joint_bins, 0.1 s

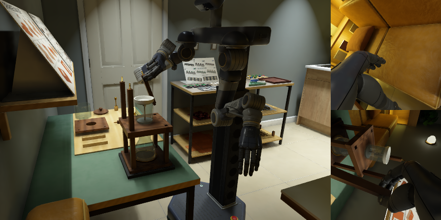R joints 25 63 -63 133 35 -87 -22, 419 -3 342, 82 -5 -58, 7 100 0, 12, tips 15 33 125, 25 60 126, 6 61 125, -10 43 56, -22 42 51. L joints 84 -6 -8 123 17 -84 -27, 223 481 86, 0 0 -100, -70 -72 0, 96, tips 15 12 123, 21 -106 124, 4 -106 125, -13 -107 122, -28 -104 102. Torso joints 614. Base. Camera 810 1046 547, -41 -86 -32, -90 43 0

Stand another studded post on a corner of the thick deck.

113 134 119 127 106 123 135 1 128 128 128 128 128 128 128 128 128 128 128 128 128 128 128 128 128 128 128 128 128 128 255 128 128 128 128 128 128 128 128 128 128 128 128 128 128 128 128 128 128 128
